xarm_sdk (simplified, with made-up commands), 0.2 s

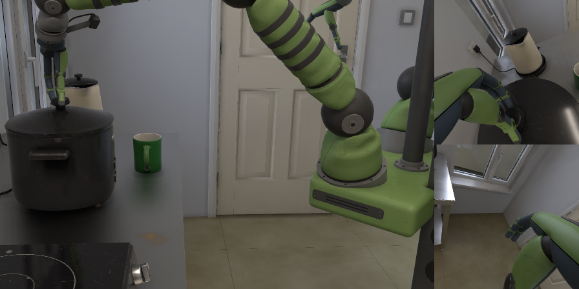R 395 -222 1218, 0 0 -100, 100 0 0, 118, tips 15 -28 141, 23 110 144, 6 110 144. L 563 683 1149, -2 0 -100, -93 36 2, 41, tips 15 -14 147, 23 -71 145, 6 -69 144. Camera -447 1327 1407, 61 -73 -30, -76 -64 2
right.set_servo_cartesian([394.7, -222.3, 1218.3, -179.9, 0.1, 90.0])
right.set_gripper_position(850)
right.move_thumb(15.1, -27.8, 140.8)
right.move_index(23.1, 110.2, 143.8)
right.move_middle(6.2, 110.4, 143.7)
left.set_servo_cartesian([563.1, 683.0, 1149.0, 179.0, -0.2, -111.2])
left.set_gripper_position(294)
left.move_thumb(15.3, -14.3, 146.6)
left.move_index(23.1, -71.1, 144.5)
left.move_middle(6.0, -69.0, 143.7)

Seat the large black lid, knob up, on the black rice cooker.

right.set_servo_cartesian([394.7, -222.2, 1218.4, -180.0, 0.0, 90.0])
left.set_servo_cartesian([563.5, 683.4, 1163.6, 179.0, -0.2, -111.2])
left.set_gripper_position(306)
left.move_thumb(15.3, -13.3, 146.6)
left.move_index(23.1, -73.1, 144.5)
left.move_middle(6.0, -71.0, 143.7)
